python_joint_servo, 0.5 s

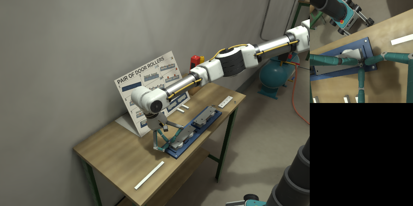R joints 68 -4 -81 41 80 -99 33, 579 13 24, -38 -8 -92, 90 19 -39, 18, tips 0 -16 167, 13 8 168, -14 8 168. Torso joints 482. Base. Camera 490 732 801, 17 -78 -60, -98 -21 -1
arm.servo_j([1.184, -0.073, -1.415, 0.714, 1.395, -1.731, 0.583])
arm.gripper.move(0.018)
arm.move_thumb(0.000, -0.016, 0.167)
arm.move_index(0.013, 0.008, 0.168)
arm.move_middle(-0.014, 0.008, 0.168)
torso.move(0.482)
base.move(0.000, 0.000, 0.000)

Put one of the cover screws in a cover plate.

arm.servo_j([1.182, -0.072, -1.416, 0.714, 1.393, -1.728, 0.584])
arm.gripper.move(0.000)
arm.move_thumb(0.000, -0.006, 0.167)
arm.move_index(0.005, 0.003, 0.168)
arm.move_middle(-0.005, 0.003, 0.168)
